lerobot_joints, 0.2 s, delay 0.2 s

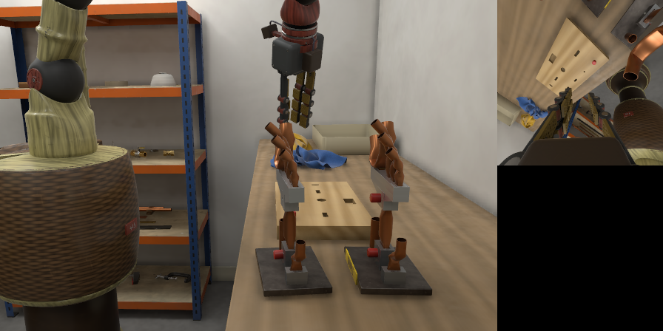R joints 17 20 26 76 24 74 11, 622 -64 251, -9 44 -90, -63 -72 -28, 35. Torso joints 260. Camera 691 -920 345, -18 96 -22, 98 18 -2
{"j1.pos": 16.8, "j2.pos": 19.6, "j3.pos": 25.7, "j4.pos": 75.5, "j5.pos": 24.0, "j6.pos": 73.9, "j7.pos": 11.4, "grip.pos": 26, "t1.pos": 259.7}

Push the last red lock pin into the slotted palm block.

{"j1.pos": 9.5, "j2.pos": 19.1, "j3.pos": 31.7, "j4.pos": 79.5, "j5.pos": 8.8, "j6.pos": 55.0, "j7.pos": 3.2, "grip.pos": 26, "t1.pos": 259.7}
